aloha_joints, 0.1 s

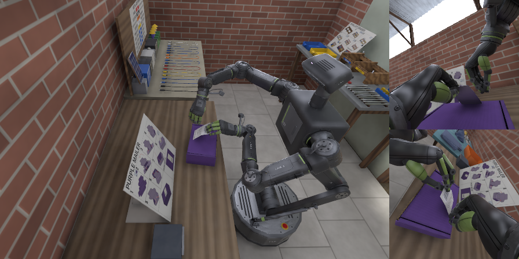R joints 98 43 -95 85 115 -57 -40, 546 -136 128, 8 1 -100, 27 96 3, 0, tips 15 43 124, 22 53 125, 4 50 125, -12 51 122, -27 53 109. L joints 55 7 -88 109 -46 -101 98, 494 -64 148, 90 -13 -42, -44 -30 -85, 0, tips 15 -43 123, 21 -52 126, 4 -57 124, -12 -56 121, -27 -51 109. Torso joints 306. Base. Camera 610 758 905, -4 -73 -68, -100 1 4
[0.956, 0.117, -1.530, 1.901, -0.805, -1.765, 1.713, 0.00, 0.015, -0.043, 0.123, 0.021, -0.052, 0.126, 0.004, -0.057, 0.124, -0.012, -0.056, 0.121, -0.027, -0.051, 0.109, 1.702, 0.750, -1.656, 1.483, 2.011, -0.992, -0.691, 0.00, 0.015, 0.043, 0.124, 0.022, 0.053, 0.125, 0.004, 0.050, 0.125, -0.012, 0.051, 0.122, -0.027, 0.053, 0.109, 0.306, 0.000, 0.000, 0.000]

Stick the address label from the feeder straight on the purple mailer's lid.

[0.927, 0.118, -1.532, 1.910, -0.829, -1.767, 1.700, 0.00, 0.018, -0.051, 0.120, 0.020, -0.042, 0.122, 0.005, -0.054, 0.123, -0.012, -0.056, 0.121, -0.027, -0.051, 0.109, 1.702, 0.712, -1.662, 1.477, 1.998, -0.973, -0.660, 0.00, 0.016, 0.046, 0.123, 0.021, 0.051, 0.124, 0.004, 0.049, 0.125, -0.012, 0.051, 0.122, -0.027, 0.054, 0.109, 0.305, 0.000, 0.000, 0.000]
